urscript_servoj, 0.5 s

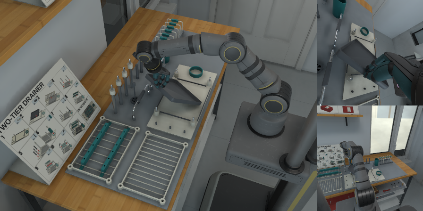R joints 1 40 15 67 -22 95 144, 517 26 178, 11 20 -97, -63 -74 -22, 0, tips 13 33 104, 20 43 106, 5 44 106. Torso joints 577. Base. Camera 156 947 1141, 25 -63 -74, -93 -37 0
servoj([0.0097, 0.6959, 0.2624, 1.1719, -0.3848, 1.6593, 2.5200])
rq_move(255)
set_thumb([0.013, 0.033, 0.104])
set_index([0.020, 0.043, 0.106])
set_middle([0.005, 0.044, 0.106])
set_torso([0.577])
set_base([0.000, 0.000, 0.0000])

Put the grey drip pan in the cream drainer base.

servoj([-0.0888, 0.7007, 0.2665, 1.2613, -0.4758, 1.6312, 2.5160])
set_thumb([0.019, 0.054, 0.095])
set_index([0.017, 0.034, 0.102])
set_middle([0.004, 0.034, 0.100])
